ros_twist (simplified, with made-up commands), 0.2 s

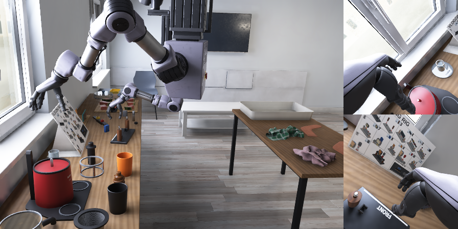R 520 -402 147, -1 -2 -100, 98 20 -1, 46, tips 15 16 124, 23 77 125, 5 77 125, -11 40 66, -27 37 59. L 517 348 406, 0 0 -100, -100 0 0, 96, tips 15 12 123, 26 -105 124, 5 -106 125, -16 -106 122, -40 -102 103. Base. Camera -177 1444 743, 16 -95 -28, -98 -17 3

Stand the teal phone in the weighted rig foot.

right_twist: {linear: {x: 0.000, y: 0.000, z: 0.000}, angular: {x: 0.00, y: 0.00, z: 0.00}}
right_gripper: {position: 0.045}
right_thumb: {thumb_x: 0.000, thumb_y: 0.000, thumb_z: 0.000}
right_index: {index_x: 0.000, index_y: 0.000, index_z: 0.000}
right_middle: {middle_x: 0.000, middle_y: 0.000, middle_z: 0.000}
right_ring: {ring_x: 0.000, ring_y: 0.000, ring_z: 0.000}
right_little: {little_x: 0.000, little_y: 0.000, little_z: 0.000}
left_twist: {linear: {x: 0.000, y: 0.000, z: 0.000}, angular: {x: 0.00, y: 0.00, z: 0.00}}
left_gripper: {position: 0.096}
left_thumb: {thumb_x: 0.000, thumb_y: 0.000, thumb_z: 0.000}
left_index: {index_x: 0.000, index_y: 0.000, index_z: 0.000}
left_middle: {middle_x: 0.000, middle_y: 0.000, middle_z: 0.000}
left_ring: {ring_x: 0.000, ring_y: 0.000, ring_z: 0.000}
left_little: {little_x: 0.000, little_y: 0.000, little_z: 0.000}
cmd_vel: {linear: {x: 0.063, y: -0.135}, angular: {z: 0.09}}
